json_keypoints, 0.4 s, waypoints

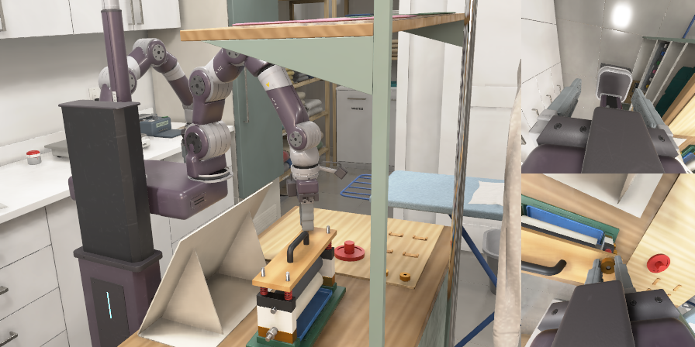R 0 -516 194, 0 -1 -100, 84 54 0, 25. L 444 134 178, 0 0 -100, 0 -100 0, 94. Base. Camera -1117 -1024 693, 83 47 -28, 48 -88 -5
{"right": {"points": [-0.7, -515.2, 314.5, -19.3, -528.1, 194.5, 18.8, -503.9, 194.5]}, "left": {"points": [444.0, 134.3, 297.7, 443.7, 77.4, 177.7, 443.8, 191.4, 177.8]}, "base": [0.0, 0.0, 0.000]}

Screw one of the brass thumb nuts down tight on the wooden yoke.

{"right": {"points": [-1.2, -515.7, 314.5, -10.9, -516.4, 194.5, 10.2, -516.4, 194.6]}, "left": {"points": [443.6, 134.1, 297.9, 443.4, 77.2, 177.9, 443.4, 191.2, 177.9]}}
